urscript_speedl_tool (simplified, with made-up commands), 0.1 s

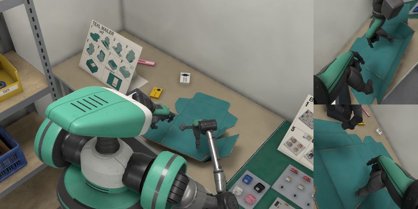R 193 1215 1024, -1 100 -1, -6 1 100, 64, tips 15 -7 124, 15 101 125, 6 43 74, -10 40 66, -21 39 60. L 34 1148 1044, 3 100 2, -87 4 -50, 35, tips 16 -11 114, 16 -80 113, 6 -43 75, -10 -40 67, -22 -39 59. Base. Camera 1269, 0 70 72, 100 0 0

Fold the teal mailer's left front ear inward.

right: speedl(in_tool([0.010, 0.000, 0.071, 0.00, 0.00, 0.00]), a=5)
right: rq_move(72)
right: set_thumb([0.000, 0.000, 0.000])
right: set_index([0.000, 0.000, 0.000])
right: set_middle([0.000, 0.000, 0.000])
right: set_ring([0.000, 0.000, 0.000])
right: set_little([0.000, 0.000, 0.000])
left: speedl(in_tool([0.022, 0.105, 0.046, 0.08, 0.02, 0.14]), a=5)
left: rq_move(177)
left: set_thumb([0.004, -0.028, -0.025])
left: set_index([0.000, 0.000, 0.000])
left: set_middle([0.000, 0.000, 0.000])
left: set_ring([0.000, 0.000, 0.000])
left: set_little([0.000, 0.000, 0.000])
set_base([0.000, 0.000, 0.00])
